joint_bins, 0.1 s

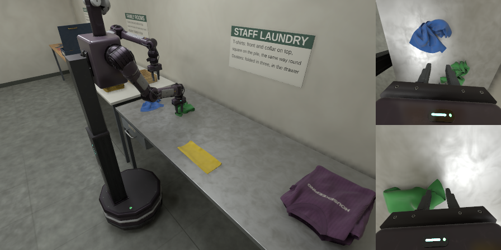R joints 26 -6 -20 52 -25 -76 -43, 535 -27 844, 0 5 -100, -100 4 0, 36. L joints 101 45 -114 99 -73 4 53, 487 228 1065, 0 0 -100, 100 -2 0, 37. Torso joints 901. Base. Camera -302 -1340 1693, 48 69 -54, 81 -59 -4

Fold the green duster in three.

126 128 148 127 115 135 120 76 128 128 128 128 128 128 128 85 128 128 128 128
